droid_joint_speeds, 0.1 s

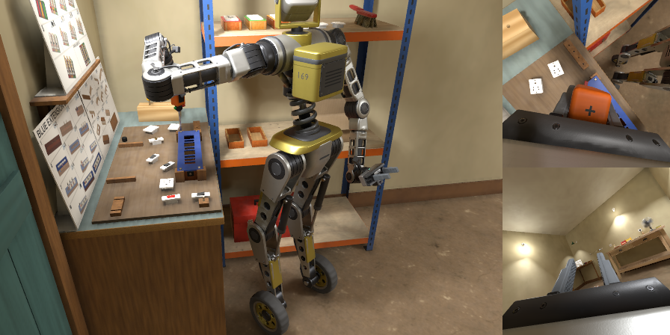R joints -21 21 -79 39 96 -102 28, -293 -202 780, -84 22 49, 12 97 -22, 40. L joints 59 75 -48 114 -76 89 132, 382 280 1058, 4 -38 -93, -100 -8 -1, 42. Torso joints 465. Base. Camera -864 1091 1504, 64 -61 -47, -70 -72 -1

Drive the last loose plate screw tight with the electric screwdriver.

[0.00, 0.00, 0.00, 0.00, 0.00, 0.00, 0.00, 0.63, -0.01, 0.00, 0.00, 0.00, -0.01, -0.01, 0.00, 0.71, 0.000, 0.000, 0.000, 0.00]
